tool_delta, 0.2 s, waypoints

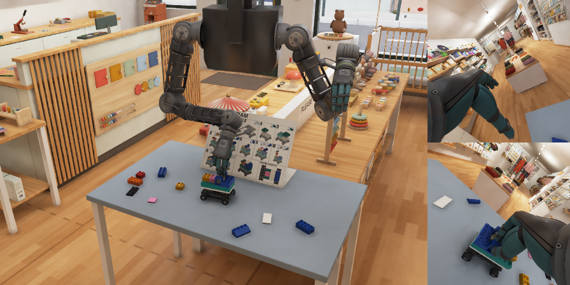R 21 842 1514, -8 100 -4, -38 -7 -92, 11, tips 16 31 125, 21 57 126, 6 58 125, -11 43 56. L 400 493 1308, -11 94 -32, 28 34 90, 96, tips 15 12 123, 21 -106 124, 4 -106 125, -13 -107 122. Base. Camera 959, -1 42 91, 100 2 0

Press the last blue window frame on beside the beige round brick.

R500500501500500500505t500497500i499504500m500504500r500500500 L500500500
